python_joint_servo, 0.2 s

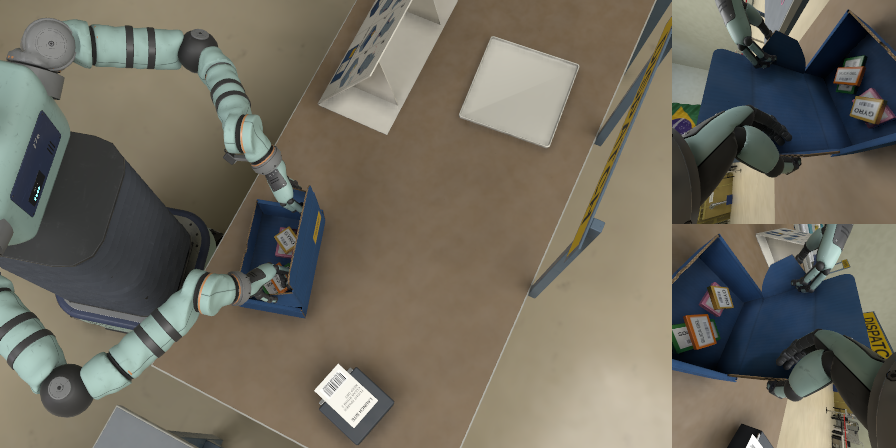R joints 81 57 -70 95 79 -53 8, 615 -131 973, 41 -19 -89, 46 89 2, 24, tips 12 22 104, 17 56 104, 4 61 105. L joints 64 35 -39 93 69 -83 10, 611 78 973, 40 21 -89, -49 87 -1, 24, tips 12 -22 104, 18 -57 104, 4 -61 105. Torso joints 239. Base. Camera 879 -392 2422, -12 28 -95, 98 21 -6
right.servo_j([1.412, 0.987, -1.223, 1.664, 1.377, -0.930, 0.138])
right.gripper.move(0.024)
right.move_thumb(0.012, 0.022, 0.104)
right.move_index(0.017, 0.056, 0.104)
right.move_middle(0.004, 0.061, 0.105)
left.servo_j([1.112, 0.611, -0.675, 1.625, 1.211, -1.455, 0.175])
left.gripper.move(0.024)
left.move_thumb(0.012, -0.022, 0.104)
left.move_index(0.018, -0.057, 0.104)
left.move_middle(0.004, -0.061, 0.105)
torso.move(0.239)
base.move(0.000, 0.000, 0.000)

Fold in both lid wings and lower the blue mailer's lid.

right.servo_j([1.401, 1.001, -1.218, 1.685, 1.397, -0.905, 0.071])
right.gripper.move(0.006)
right.move_thumb(0.014, 0.033, 0.101)
right.move_index(0.017, 0.050, 0.103)
right.move_middle(0.004, 0.055, 0.104)
left.servo_j([1.100, 0.620, -0.675, 1.648, 1.224, -1.432, 0.121])
left.gripper.move(0.006)
left.move_thumb(0.014, -0.034, 0.101)
left.move_index(0.018, -0.051, 0.103)
left.move_middle(0.004, -0.056, 0.104)
